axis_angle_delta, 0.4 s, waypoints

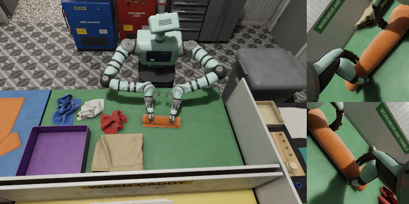R 542 -55 835, 17 -1 -99, 98 9 16, 55, tips 12 6 104, 18 73 105, 3 73 105. L 555 95 834, 16 -1 -99, -96 22 -16, 55, tips 12 -6 104, 18 -73 105, 3 -73 105. Base. Camera 1213 -97 1953, -58 5 -81, 1 100 5

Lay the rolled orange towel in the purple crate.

right position: -0.2 0.1 -1.0; rotation: -0.06 -1.00 0.00 13.7; gripper: 6.0; thumb: 0.0 -0.3 0.0; index: 0.0 0.3 0.0; middle: 0.0 0.2 0.0
left position: -0.1 0.0 -1.0; rotation: -0.07 -1.00 0.00 13.6; gripper: 6.1; thumb: 0.0 0.3 0.0; index: 0.0 -0.2 0.0; middle: 0.0 -0.2 0.0
base: 0.0 0.0 0.0
